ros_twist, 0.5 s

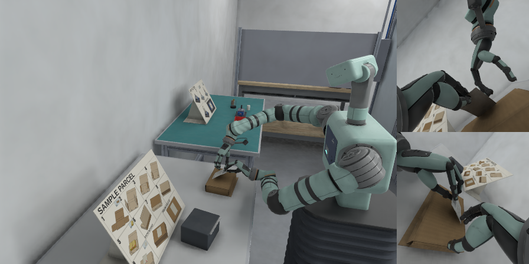R 532 -185 71, 0 9 -100, 51 86 8, 49, tips 13 8 105, 18 71 105, 4 70 105. L 503 -118 90, 88 -8 -47, -47 -5 -88, 0, tips 13 -34 104, 18 -41 105, 3 -44 105. Base. Camera 380 1088 787, 20 -90 -38, -97 -23 2

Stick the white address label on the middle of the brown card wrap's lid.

right_twist: {linear: {x: 0.006, y: 0.066, z: -0.021}, angular: {x: -0.10, y: 0.06, z: 0.00}}
right_gripper: {position: 0.050}
right_thumb: {thumb_x: 0.000, thumb_y: 0.000, thumb_z: 0.000}
right_index: {index_x: 0.000, index_y: 0.000, index_z: 0.000}
right_middle: {middle_x: 0.000, middle_y: 0.000, middle_z: 0.000}
left_twist: {linear: {x: -0.024, y: 0.003, z: -0.049}, angular: {x: 0.00, y: 0.00, z: 0.00}}
left_gripper: {position: 0.000}
left_thumb: {thumb_x: 0.000, thumb_y: 0.000, thumb_z: 0.000}
left_index: {index_x: 0.000, index_y: 0.000, index_z: 0.000}
left_middle: {middle_x: 0.000, middle_y: 0.000, middle_z: 0.000}
cmd_vel: {linear: {x: 0.000, y: 0.000}, angular: {z: 0.000}}
